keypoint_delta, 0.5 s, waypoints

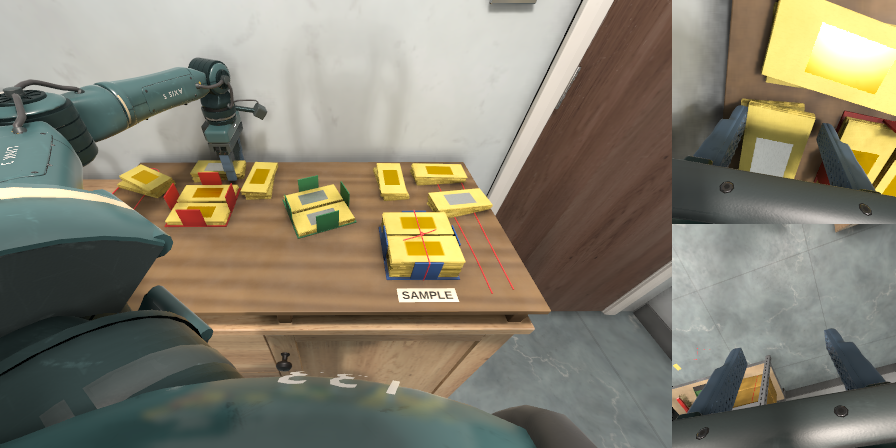R 455 242 -128, 1 100 1, 9 -1 100, 76. L -251 395 598, -1 100 0, 0 0 -100, 68. Base. Head 35 45. Camera 1281, 0 71 71, 100 0 0

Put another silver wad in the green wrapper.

L500499500500500509500500491 B500500500
